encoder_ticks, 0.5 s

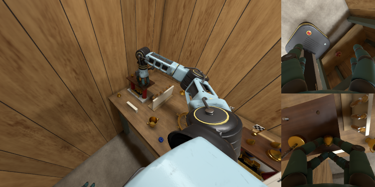R joints 61 63 -51 83 -104 101 26, 502 -426 934, 0 0 -100, -98 21 1, 17, tips 19 -16 130, 19 17 130, -19 6 127, -19 -6 127. L joints -42 12 0 132 -150 81 -40, 240 170 709, 11 -37 -92, 67 -65 34, 112, tips 19 66 131, 19 -66 131, -19 -66 131, -19 66 131. Torso joints 672. Base. Head -42 45. Camera 112 -56 1374, 53 -47 -71, -67 -74 0
2741,2764,1471,2989,859,3198,2344,17,19,-16,130,19,17,130,-19,6,127,-19,-6,127,1574,2181,2047,3553,339,2967,1593,112,19,66,131,19,-66,131,-19,-66,131,-19,66,131,672,0,0,2048,1571,2559

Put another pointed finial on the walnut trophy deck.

2741,2749,1479,2972,844,3201,2543,2,19,-5,126,19,-3,122,-19,-1,123,-19,1,124,1574,2181,2048,3553,340,2967,1592,112,19,66,131,19,-66,131,-19,-66,131,-19,66,131,671,0,0,2048,1571,2559
